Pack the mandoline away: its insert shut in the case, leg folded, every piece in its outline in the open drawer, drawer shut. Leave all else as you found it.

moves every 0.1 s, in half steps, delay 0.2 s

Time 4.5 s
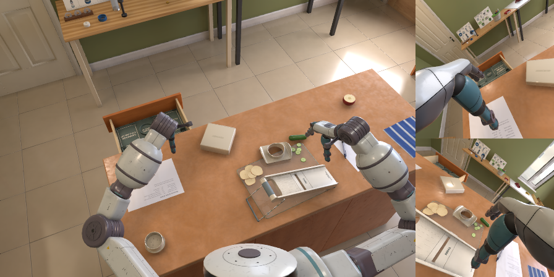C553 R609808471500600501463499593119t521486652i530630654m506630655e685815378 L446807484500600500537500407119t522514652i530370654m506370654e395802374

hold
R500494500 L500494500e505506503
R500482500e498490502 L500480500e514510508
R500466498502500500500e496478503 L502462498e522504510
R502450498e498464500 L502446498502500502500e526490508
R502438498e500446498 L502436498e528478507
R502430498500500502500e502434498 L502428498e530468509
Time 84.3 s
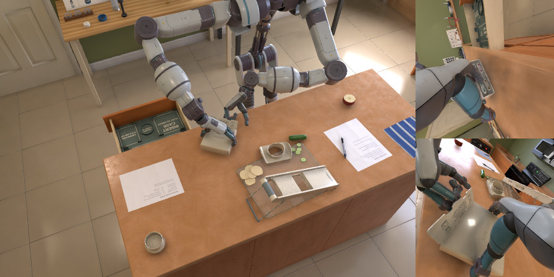C553 R500867526500600500596500471119t521471644i528644645m505643647e416758609 L524866550513548413599484506060t521495653i521384654m508446593e656828604

L517482542506496499500i501518501
Rt495518506i501484506 L510462549514494500500i501518501
L495442539518494501500i499494500e484492489
L481428518522494500500i499488499e465510496
Rt500518507m500487503 L474434488518496501500i499488499e452534506
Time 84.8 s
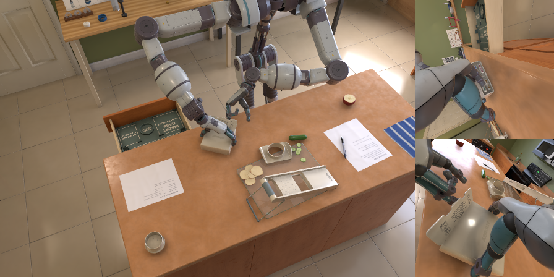C553 R500867527499600500596501473119t519471643i530643645m507642647e416757609 L527862557514552416598484507051t521495653i523402655m508446593e658828604

L472450458510498500500e453524500
L479482447e468506493
L483508450
Rt503518507m499487503 L492530477i500496500
L502534514i500499500
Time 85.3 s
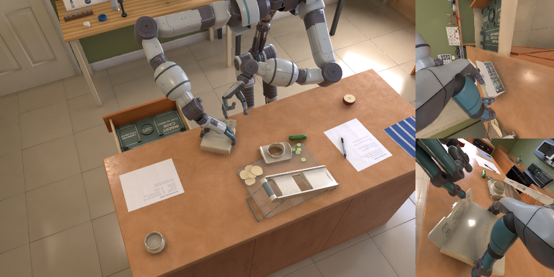C553 R499867527499600500596501474119t518471643i530643645m507643647e416758609 L522849554516562423598484507056t522495653i522392655m508446593e649831603

L510532533
L510540533e511536531
R500504500t503519507i499485505 L507546519e503554542
L501550506e495556543
L499544492e495536529
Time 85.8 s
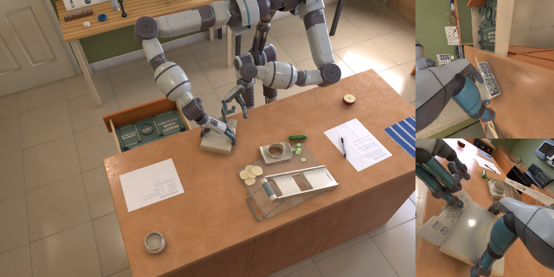C553 R500867527499600500597501474119t520470643i530643645m506642647e416758609 L523857555516561423598484508058t521495653i521388654m508446593e650836607

L496530487
L497522482
L495518481
L495514481
L498508488
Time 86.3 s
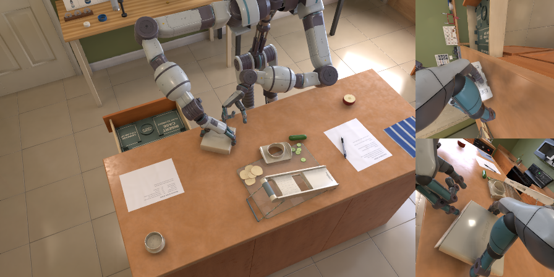C553 R500867526499600500597501474119t521471644i530643645m506642647e416758609 L522867554516561423598484508058t521495653i521389654m508446593e649844614

hold
hold
Rt499510504i500493503m500494502 Li499496500
Rt501500500i500500501m500500501 Li499495500
Rt500499500i500501500m500501500
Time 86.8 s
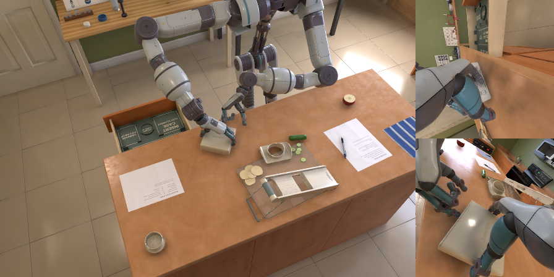C553 R499867526499600500596501473119t521471644i529643645m505642647e416758609 L522868552515561423598484507056t521495653i522391655m508446593e649844613

Rt499499499i500500499m500500499
Rt498499499m500500499 Li498494499
Rt502498498i501500499m500500498
Rt501495497i501504496m501504495 Li498495499
Rt501492492i501508493m501510491
Rt502491487i501511489m501513489
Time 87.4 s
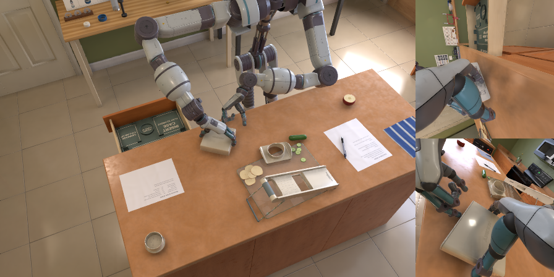C553 R499867526499600500596501474119t518469642i528646643m505645646e416758609 L522869552516561423598484507057t521495653i521389655m508446593e649844613

Rt502493490i501509492m500511491 Li500499500
Rt502497496m500505495
Li501500500
L502494510i501501500
L507484527
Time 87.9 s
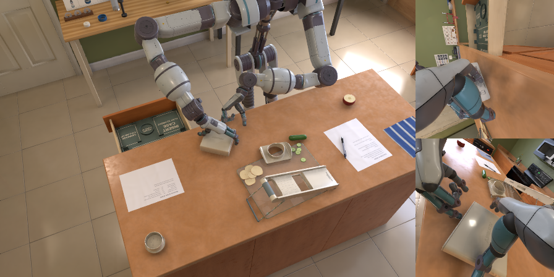C553 R500867527500600500596500474119t520460633i530658632m506659633e416758609 L522869552516561423598484508059t521495653i520386654m508446593e648844613

R500486500 L513468528498500500500i500502500
R500462500 L520448509496500501500
R507440495 L524428476494502503500
R515432483500496500500 L526414449492502503500i500501500
R534428464499492504500 L527408432491502506500
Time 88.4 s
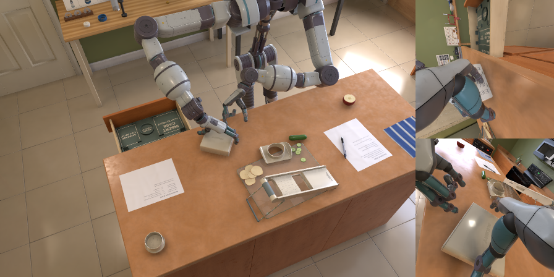C553 R499864526500600500596500474119t521458632i530658632m506659633e416757610 L524863555516560422598484508058t521495653i521388654m508446593e651843613

R555428440497486507500 L528406426491502506500
R571428427495482509500 L529408424489502506500e531440468
R574426420493480509500 L533414419489504504500e531442470
R576424420494480511500 L537434408487504506500e533454482
R576424422496480511500 L540468400485504509500e536476498
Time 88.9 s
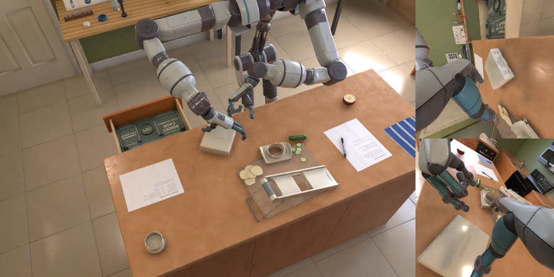C553 R509846516496600497598503482119t521458632i530658632m506659633e418760603 L530840540512555417599489507058t521495653i521388654m508446593e657831606

R577428420494480511500t500504503i500497503m500497503 L542504393483504509500
R579434417493480509500t500507508i500494507m500494507 L542536393483504507500
R582448413492480510500t500510509i500490509m500491509e586534398 L540554402485504507500
R586458410492478510500t500511509i500489509m500489509e598526396 L536558415487504506500
R588474408490478512500t500510507i500488509m500488509e608522398 L529550432489504506500
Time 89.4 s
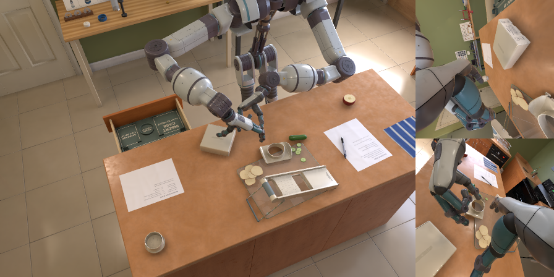C553 R528828496489599491599511499119t521461635i530656634m506656636e433773580 L540833515507545411600495505058t521495653i521389654m508446593e665825605

R590494407490476512500i500489508m500489508e614522405 L520540452490504504500
R590510407488476510500i500489508m500489508e615518415 L511522472
R590524407488476510500t500502501i500489507m500489507e617516425 L504512489
R588536410488478510500t500502501i500488506m500488505e620516433
R586540410487478508500t500504502i500492503m500494502e622514440 L498502502500500502500
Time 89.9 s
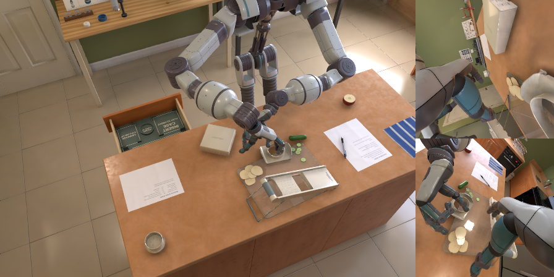C553 R549822472483597482596520518119t521475646i530639648m506639650e460779555 L546843498503538407600499503058t521495653i521389654m508446593e666828608

R580544413487478508500t500507504i500494502m500495501e619510449
R574542420487480508500t500509505
R562534435489484508500t500510505
R545524454491488506500t501507501i500495501m500496500
R524516472492492503500t501500500i500500501m500499500
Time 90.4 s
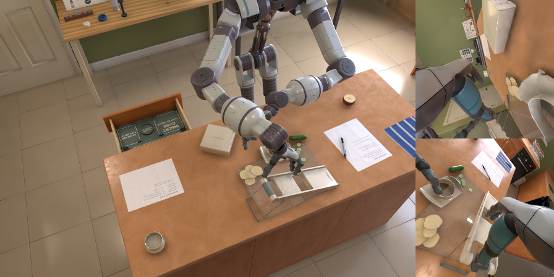C553 R570831450481594471590529533119t521482650i530627654m506628654e490782540 L546844498503538407600500503058t521495653i521389654m508446593e666829608

R508508486t500502501
hold
hold
L500500500
R500502500
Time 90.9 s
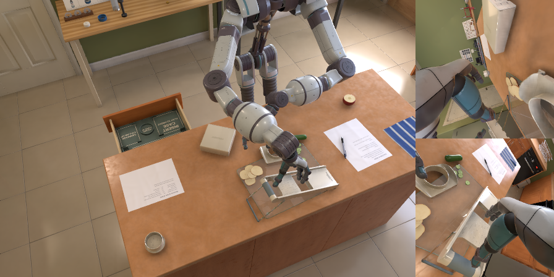C553 R576834443480592466587532537117t521489653i530626654m506626655e502782537 L546843498502538407600500503058t521495653i521389654m508446593e666829608

hold
R507506503507504505500
R518512509520510513500
R528520511527514518500
R526524508525514516500
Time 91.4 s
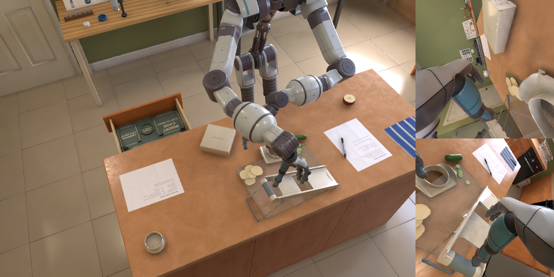C553 R576835443479592467587533537117t521489653i530626654m506626655e502782537 L546843498502538407600500503058t521495653i521389654m508446593e666829608

R513528504518510513500
R498526500
R489526498
R485530496
R487534496
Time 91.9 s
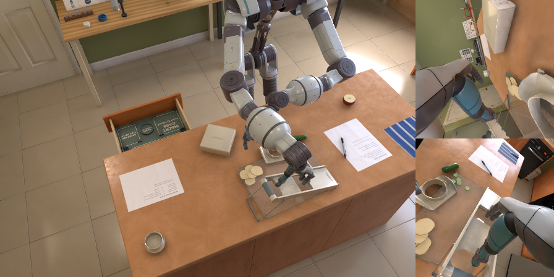C553 R580841446467593486586536536117t521489653i530626654m506626655e520781535 L547844498502538407600500503058t521495653i521389654m508446593e666829608

R491534493
R493526495t500505501i500495500m500497500
R498512498t500507500i500494500m500495500
R498502500t500506500i500495500
Rt500499500i500495500m500495500
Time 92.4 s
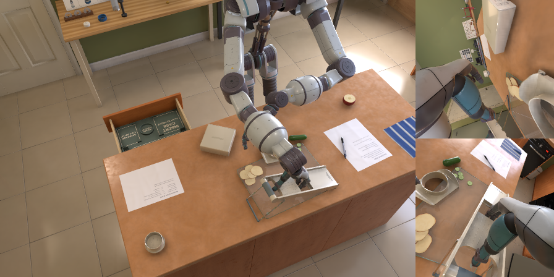C553 R577849445467593486586536535115t521490653i530625655m506626655e521785535 L546844498502538407600500503058t521495653i521389654m508446593e666829608

Ri500499500m500495500
Rm500499500
Rt501516502i500493501m500498500
Rt501530502i500484502m500495500
Rt501539501i500477502m500490500
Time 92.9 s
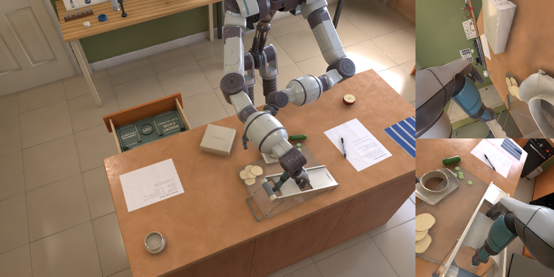C553 R577849445467593486586536535109t521491653i530620654m506620655e520785535 L546843498502538407600500503058t521495653i521389654m508446593e666829608

Rt501534500m500488500
R502496502t501531500i499475501
R502488502m500487500e498488498
R500482500
R500476498
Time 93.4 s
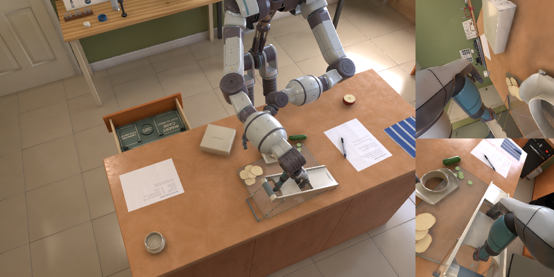C553 R577849445467594486587535535101t522499654i530620654m506621654e520785535 L546844498502538407600500503058t521495653i521389654m508446593e666829608

R500484502
R500490502
hold
hold
hold
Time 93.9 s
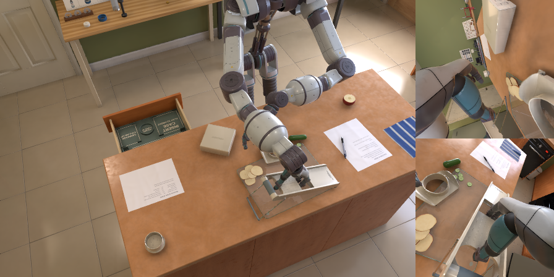C553 R577845445467593486586536535101t522498654i529619654m506620655e520783535 L546844498502538407600500503058t521495653i521389654m508446593e666829608

R502474502
R505448505502500498500
R517426515503498493500
R527428528506498489500t500532501i500476502m500489500 L500498498
R544434543509496484500 L501496480
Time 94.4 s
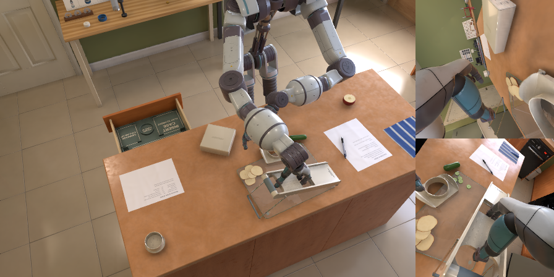C553 R578839445468594486587535536101t522498654i529619654m506620655e519781535 L546843498502538407600500503058t521495653i521389654m508446593e666828608

R556438551511496480500e480490501 L501490457
R560442557510496478500e478494500 L503486435
R559442557512496478500 L503482424
R559444557513494480500 L503482422
R556446553513494480500 L502482429
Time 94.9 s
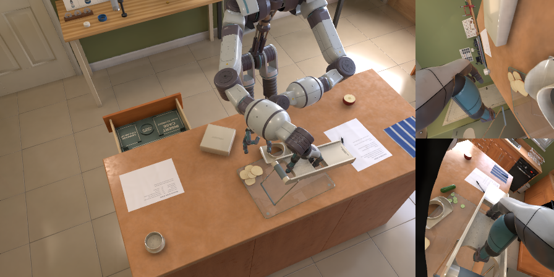C553 R590823457482598491589520540101t521498654i530619655m506620655e514778535 L546841488503538407600500503058t521495653i521389654m508446593e664824604

R546456543509496482500 L504484442
R531472529508498486500 L501490461
R517484515 L501494480
L499496492
hold
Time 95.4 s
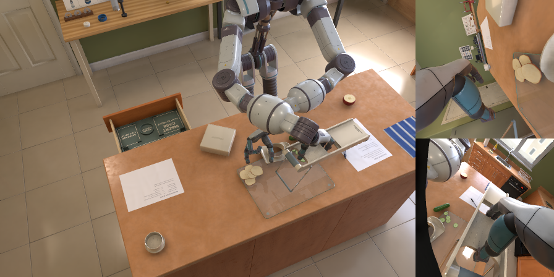C553 R602813467496600499589504545101t520498654i530619655m506620655e513779535 L547838474503538407600500503058t521495653i521389654m508446593e659813596

hold
hold
L513500482
L526504465
L542510462
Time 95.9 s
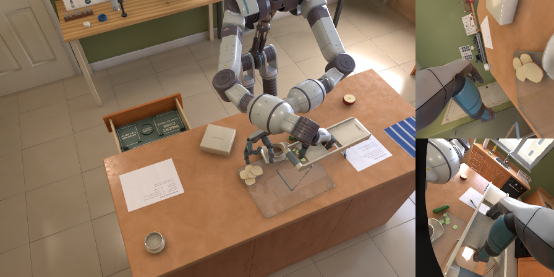C553 R603813468496600499589504545101t520498654i530619655m506620655e513779535 L547838473502538407600500502058t521495653i521389654m508446593e658812595

L549518477
L557526500
R500496502t502533501 L562528520
L569526533
L569520537
